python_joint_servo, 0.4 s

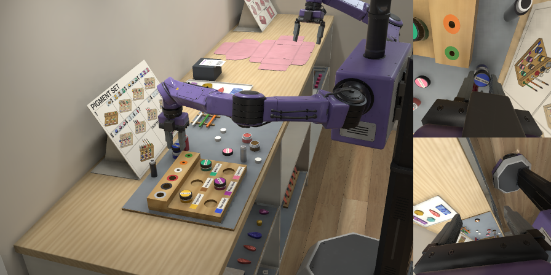R joints 138 89 68 105 71 134 69, 401 -393 236, 2 39 -92, -100 6 0, 94. L joints 102 43 70 65 -46 -99 150, 621 335 59, 0 0 -100, 99 16 0, 37. Torso joints 668. Base. Camera -207 1497 885, 45 -75 -49, -87 -49 -6
right.servo_j([2.412, 1.552, 1.193, 1.827, 1.231, 2.337, 1.205])
right.gripper.move(0.094)
left.servo_j([1.782, 0.748, 1.216, 1.140, -0.805, -1.736, 2.613])
left.gripper.move(0.037)
torso.move(0.668)
base.move(0.000, 0.000, 0.000)

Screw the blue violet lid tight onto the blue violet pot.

right.servo_j([2.412, 1.550, 1.193, 1.825, 1.231, 2.338, 1.205])
left.servo_j([1.717, 0.755, 1.272, 1.137, -0.857, -1.721, 2.335])
left.gripper.move(0.000)
